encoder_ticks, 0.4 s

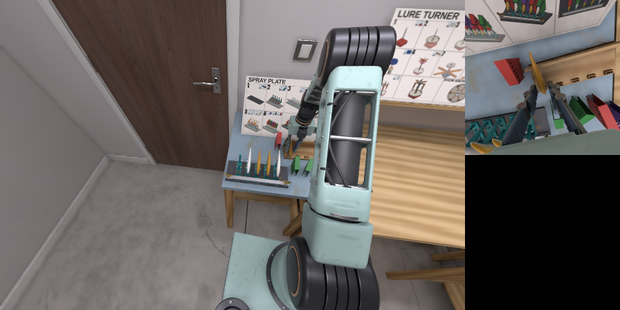R joints -3 50 -9 92 11 39 -18, 570 -34 62, 0 0 -100, 11 -99 0, 28. Torso joints 434. Base. Camera -8 149 740, 57 11 -81, 19 -98 0
2012,2617,1942,3096,2175,2489,1844,28,434,0,0,2048

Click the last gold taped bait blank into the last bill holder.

2015,2626,1945,3096,2176,2478,1842,28,434,0,0,2048
